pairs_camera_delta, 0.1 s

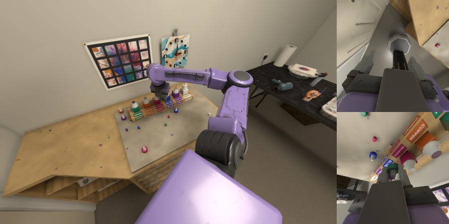R -35 -90 689, 9 40 91, -96 -19 18, 31. L -368 200 157, 0 66 75, 62 -59 52, 94. Base. Head -52 48. Camera 1479, 0 -66 -75

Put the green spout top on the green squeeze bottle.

R: position x=-74 y=+8 z=-23 rotation rx=-0.5 ry=-23.6 rz=-25.9 grip=-31 | L: position x=+0 y=+0 z=+0 rotation rx=+0.0 ry=+0.0 rz=+0.0 | base forward=+0 left=+0 turn_left=+0.0
